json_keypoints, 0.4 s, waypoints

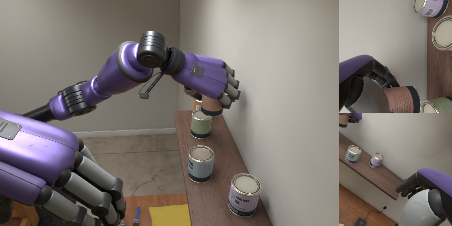R 640 -289 282, 0 0 -100, 100 0 0, 168, tips 26 -19 216, 37 182 218, 7 183 219, -22 184 213, -49 181 180. L 1047 247 202, 35 61 -71, -87 50 1, 77, tips 27 -30 218, 37 -134 220, 7 -133 220, -22 -127 212, -48 -131 191. Camera 824 -609 684, 6 85 -53, 100 -7 0
{"right": {"points": [640.3, -289.4, 401.7, 546.4, -289.2, 281.6, 734.4, -289.5, 281.8], "thumb": [26.3, -18.5, 216.2], "index": [36.8, 182.4, 218.3], "middle": [7.0, 183.1, 219.3], "ring": [-21.9, 183.8, 212.8], "little": [-49.1, 180.7, 180.0]}, "left": {"points": [1005.4, 173.2, 286.7, 1005.1, 271.1, 202.0, 1089.1, 222.7, 201.3], "thumb": [27.2, -30.3, 217.8], "index": [36.5, -133.8, 219.7], "middle": [6.7, -133.0, 219.7], "ring": [-21.9, -126.9, 212.3], "little": [-48.3, -130.6, 190.9]}}

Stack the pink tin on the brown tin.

{"right": {"points": [640.3, -288.7, 401.9, 546.3, -288.8, 281.9, 734.3, -289.0, 281.9], "thumb": [26.1, -18.5, 216.2], "middle": [6.9, 183.1, 219.3], "ring": [-22.0, 183.8, 212.8]}, "left": {"points": [1002.7, 337.2, 285.1, 1009.5, 431.4, 200.4, 1081.1, 390.0, 200.4], "thumb": [27.9, -60.6, 212.5], "index": [36.0, -115.8, 217.4], "middle": [6.9, -123.3, 217.4], "ring": [-21.7, -124.7, 211.9], "little": [-48.3, -130.8, 190.9]}}
